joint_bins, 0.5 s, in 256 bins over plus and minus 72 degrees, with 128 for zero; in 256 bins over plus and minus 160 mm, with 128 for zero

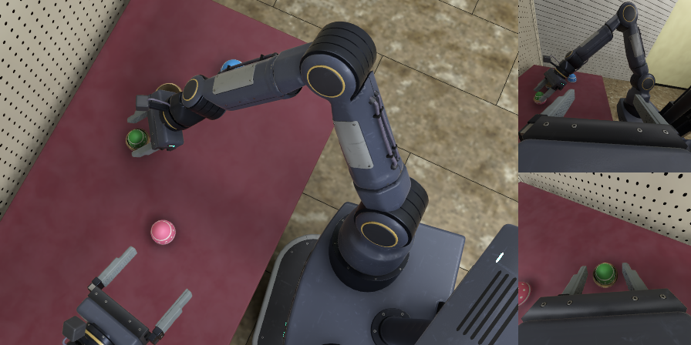R joints 12 31 1 105 64 12 75, 589 -226 906, 64 33 -69, 45 -89 0, 64. L joints 5 28 11 90 48 90 77, 415 36 1130, -36 -90 -23, -93 32 18, 110. Torso joints 476. Camera 237 41 2116, 7 -22 -97, -96 -29 0

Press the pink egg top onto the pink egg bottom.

108 113 115 135 111 142 146 175 128 128 128 128 128 128 128 255 128
